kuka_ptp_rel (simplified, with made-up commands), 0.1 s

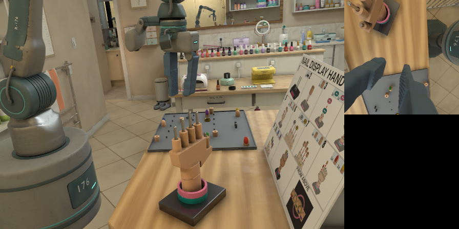R joints -2 12 106 0 65 -70, 490 16 1112, -7 -1 -100, -95 30 6, 30. Torso joints 190. Camera 688 -659 1291, -29 90 -33, 96 27 -10

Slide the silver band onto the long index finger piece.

PTP_REL {A1 -2.67, A2 0.48, A3 0.63, A4 0.34, A5 -0.72, A6 1.26}
